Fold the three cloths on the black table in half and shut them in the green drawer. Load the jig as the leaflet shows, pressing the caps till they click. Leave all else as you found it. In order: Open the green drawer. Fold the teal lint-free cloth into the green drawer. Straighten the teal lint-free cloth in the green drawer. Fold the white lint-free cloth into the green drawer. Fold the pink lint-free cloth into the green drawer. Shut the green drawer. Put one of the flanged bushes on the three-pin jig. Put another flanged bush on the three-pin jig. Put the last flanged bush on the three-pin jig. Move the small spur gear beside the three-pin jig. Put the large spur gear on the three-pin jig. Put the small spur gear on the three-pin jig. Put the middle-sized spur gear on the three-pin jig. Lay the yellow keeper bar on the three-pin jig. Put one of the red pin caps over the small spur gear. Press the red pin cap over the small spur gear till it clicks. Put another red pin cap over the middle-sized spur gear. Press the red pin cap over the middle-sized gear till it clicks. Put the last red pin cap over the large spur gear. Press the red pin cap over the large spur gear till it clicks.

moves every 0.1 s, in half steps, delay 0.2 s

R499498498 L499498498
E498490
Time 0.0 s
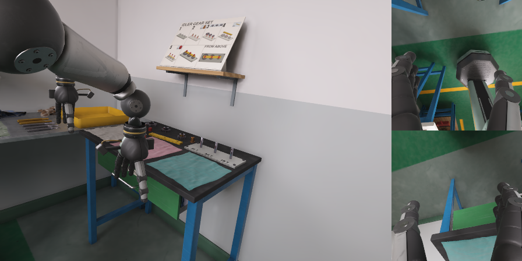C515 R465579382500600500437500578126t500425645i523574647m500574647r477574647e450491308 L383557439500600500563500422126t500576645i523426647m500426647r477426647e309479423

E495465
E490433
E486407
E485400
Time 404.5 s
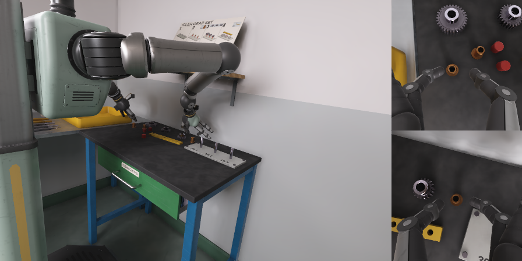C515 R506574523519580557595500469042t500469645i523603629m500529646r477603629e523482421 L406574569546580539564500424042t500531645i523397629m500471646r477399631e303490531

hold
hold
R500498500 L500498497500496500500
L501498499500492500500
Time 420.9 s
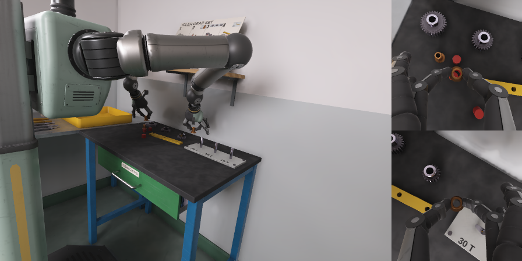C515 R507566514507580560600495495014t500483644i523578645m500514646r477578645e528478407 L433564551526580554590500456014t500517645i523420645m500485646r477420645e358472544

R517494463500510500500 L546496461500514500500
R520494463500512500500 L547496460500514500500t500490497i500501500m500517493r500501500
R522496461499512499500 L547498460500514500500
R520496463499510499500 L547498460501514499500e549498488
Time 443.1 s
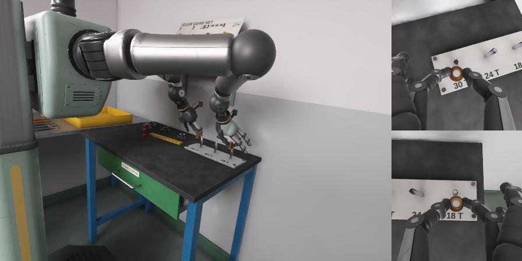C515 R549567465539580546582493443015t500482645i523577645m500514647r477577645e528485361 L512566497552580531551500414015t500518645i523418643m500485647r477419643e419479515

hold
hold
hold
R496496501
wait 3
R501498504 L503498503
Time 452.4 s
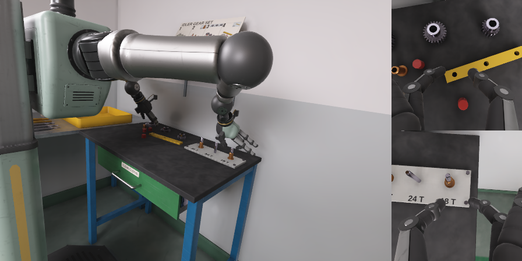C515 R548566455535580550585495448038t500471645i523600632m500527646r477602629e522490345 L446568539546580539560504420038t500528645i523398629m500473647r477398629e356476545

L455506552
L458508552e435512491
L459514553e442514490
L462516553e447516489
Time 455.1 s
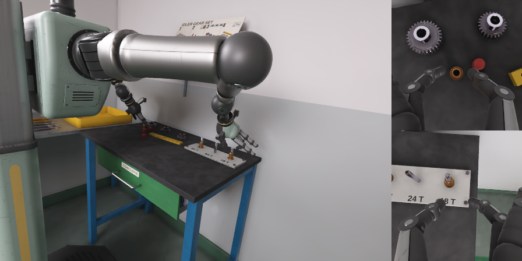C515 R548566454535580549585495448038t500471645i523600632m500527646r477602629e522490345 L425578568548580537556505417038t500528645i523398629m500473647r477398629e322486541

L499518499
L497516500500502500500
L497510500
L499504499
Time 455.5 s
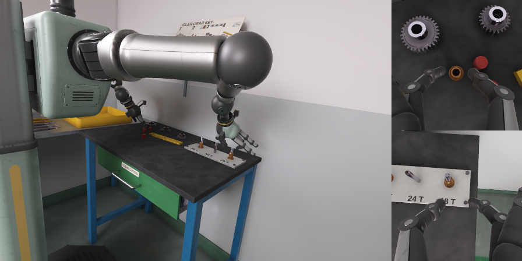C515 R548566454535580549585495448038t500471645i523600632m500527646r477602629e522490345 L425582568548579537555505417038t500528645i523398629m500473647r477398629e323488541

hold
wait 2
Lt500495499m500505499
Lt500494499m500506499
hold
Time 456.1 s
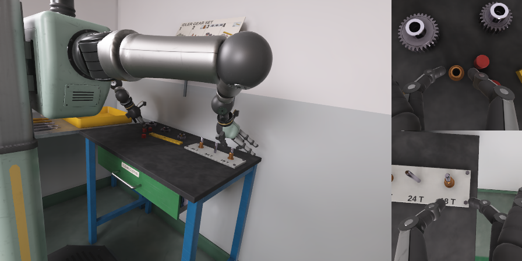C515 R548566454535580549585495448038t500471645i523600632m500527646r477602629e522490345 L425583568548580536555505417038t500528645i523398629m500473647r477398629e323489541

Lt500495500m500505500
Lt500495500m500504500
Lm500504500
Lt500495500m500505500
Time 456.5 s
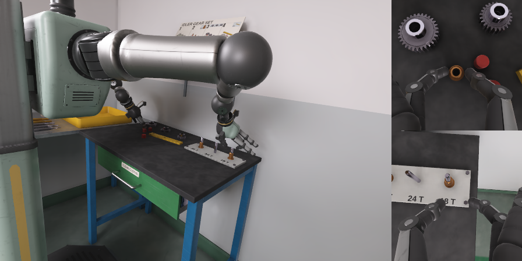C515 R548566454535580549585495448038t500471645i523600632m500527646r477602629e522490345 L425583568548580536555505417025t500522645i523398629m500480646r477398629e323489541

Lt500495500
Lm500499500
Lt500499500m500501500
Lt500497499i500501501m500507498r500501501
Lt500495498i500504503m500512496r500506505
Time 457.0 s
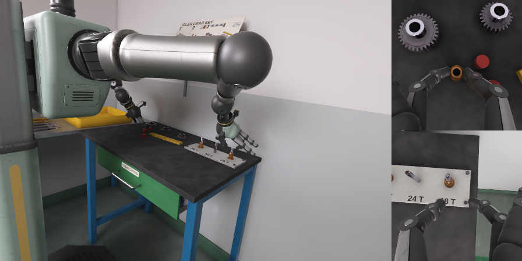C515 R548566454535580549585495448038t500471645i523600632m500527646r477602629e522490345 L425583568548580536555505417018t500517645i523398629m500482647r477398629e323489541

Li500506505
Lt500494498i500506505r500506505
Li500506505r500506505
Li500507505r500507505
Li500507504r500507505
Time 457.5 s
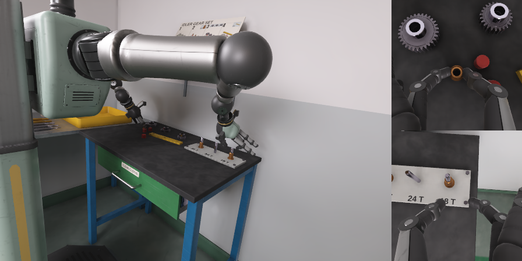C515 R548566454535580549585495448038t500471645i523600632m500527646r477602629e522490345 L425583568548580536555505417015t500517645i523403633m500484646r477403634e323489541

Li500507504r500507504
Li500507504r500507504
hold
Li500505503r500506503
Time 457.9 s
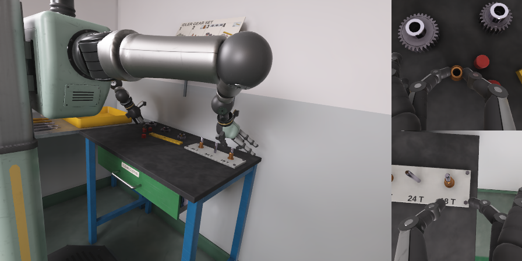C515 R548566454535580549585495448038t500471645i523600632m500527646r477602629e522490345 L425583568548580536555505417015t500517645i523411638m500484646r477411639e323489541

Li500505503r500505503
hold
Li500505503r500504502
Li500505502r500502501
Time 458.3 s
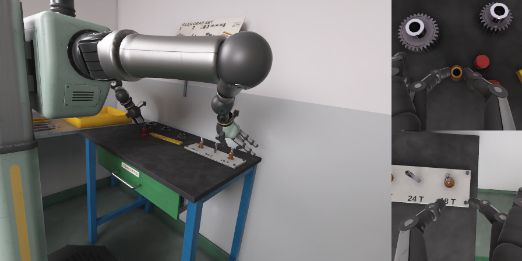C515 R548566454535580549585495448038t500471645i523600632m500527646r477602629e522490345 L425583568548580536555505417015t500517645i523416642m500484646r477418643e323489541

L499492499
L497482497
L497472497
L496466498501500501500
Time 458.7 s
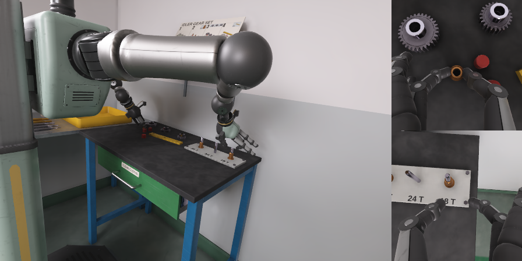C515 R548566454535580549585495448038t500471645i523600632m500527646r477602629e522490345 L425583568548580536555505417015t500517645i523422645m500484646r477421645e323489541

L505466490501502501500
L517474477500504500500e520484507
L529482463500504500500e535482512
L539488451500504500500
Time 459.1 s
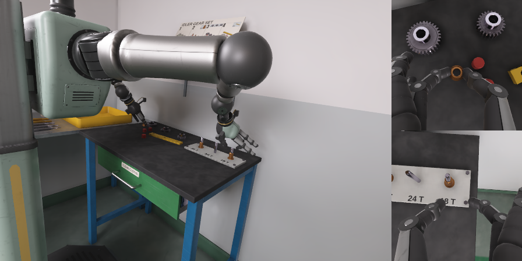C515 R548566454535580549585495448038t500471645i523600632m500527646r477602629e522490345 L425577567548580537554505416015t500517645i523423645m500484646r477421645e322486541

L546490447500506500500
L546492447500506500500
L542494451500506500500
L539494454500506500500
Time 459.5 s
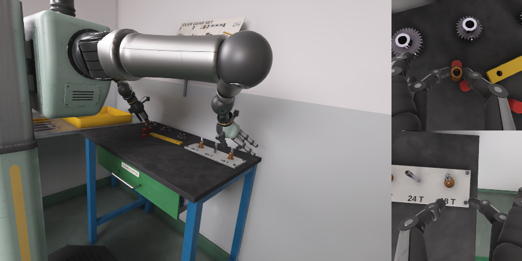C515 R548566454535580549585495448038t500471645i523600632m500527646r477602629e522490345 L434574557550580535551505414015t500517645i523423645m500484646r477421645e330483543

L537494458500508500500
L540496458500508500500e554488505
L542496459500508500500
L542496459500508500500
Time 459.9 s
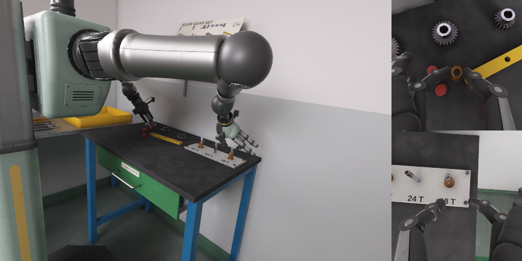C515 R548566454535580549585495448038t500471645i523600632m500527646r477602629e522490345 L443573547551580532547505412015t500517645i523423645m500484646r477421645e341482545

L542496459500508500500
L540496461500508500500
L541496462500508500500
L541496462501508499500
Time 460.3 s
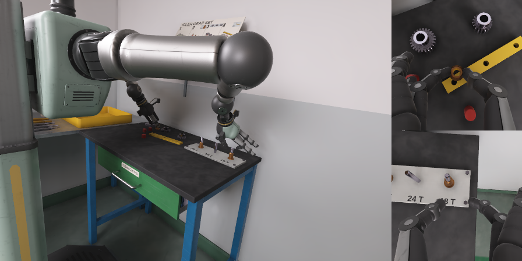C515 R548566454535580549585495448038t500471645i523600632m500527646r477602629e522490345 L453573538553580529542505409015t500517645i523423645m500484646r477421645e353480546

L543498461501508499500
L543498461500506500500e557498491
L544496462500506500500e557494488
L543494464499508499500e552496488
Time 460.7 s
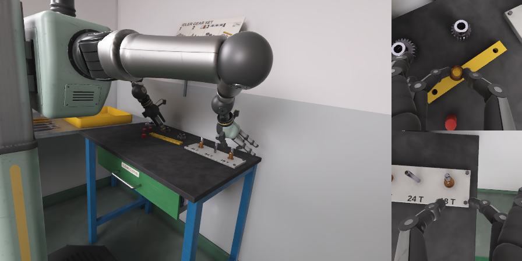C515 R548566454535580549585495448038t500471645i523600632m500527646r477602629e522490345 L463572530555580526536506407015t500517645i523423645m500484646r477421645e365480545

L543496464499508499500
L543496464500508500500
L543496464500508500500
L543494464500508500500
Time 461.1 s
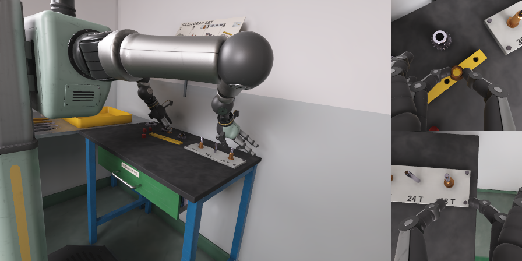C515 R548566454535580550585495448038t500471645i523600632m500527646r477602629e522490345 L473572521556580523531505405015t500517645i523423645m500484646r477421645e377479543

L541494462500508500500
L541494462501508499500
L543492464500510497500
L543490464499510499500
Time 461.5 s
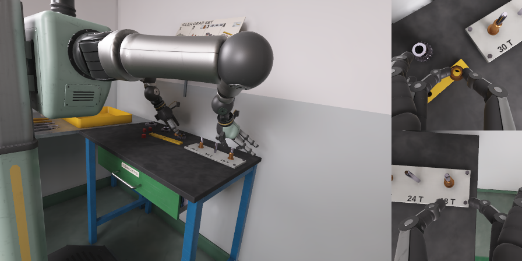C515 R548566454535580549585495448038t500471645i523600632m500527646r477602629e522490345 L483571513557580519525506403015t500517645i523423645m500484646r477421645e388479539

L543488464500510500500
L544486462500510500500
L546486464500510500500
L544486465500510500500
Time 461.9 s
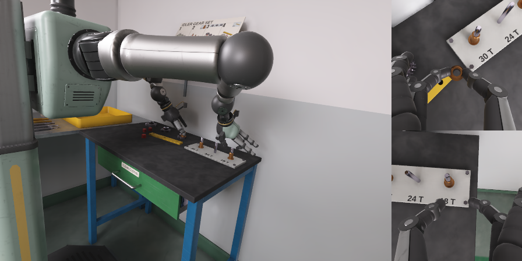C515 R548566454535580549585495448038t500471645i523600632m500527646r477602629e522490345 L494570505558580515518505402015t500517645i523423645m500484646r477421645e396480534

L545488467501510499500
L547488468500510497500
L545492470499510499500
L544494474500510500500
